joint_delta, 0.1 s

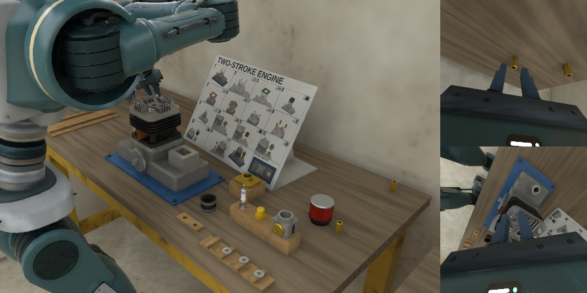R joints 93 -5 -94 100 92 -85 -31, 302 115 234, 1 1 -100, 70 72 1, 19. L joints 67 49 -91 57 -115 45 49, 614 471 58, 42 21 -88, -46 89 -1, 29. Torso joints 434. Base. Camera -236 -821 619, 61 65 -46, 73 -68 0

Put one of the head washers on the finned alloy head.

R498507496506492506500481 B500500500
